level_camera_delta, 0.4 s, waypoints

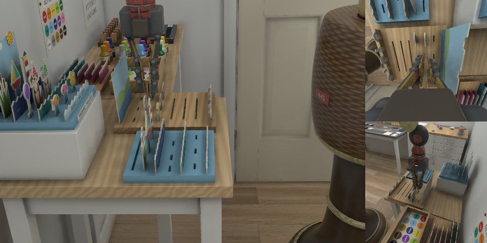R -95 383 1004, 1 100 1, -100 1 5, 13. Camera 1261, -2 43 90, 100 4 0

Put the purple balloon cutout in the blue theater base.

R500500500500500500487
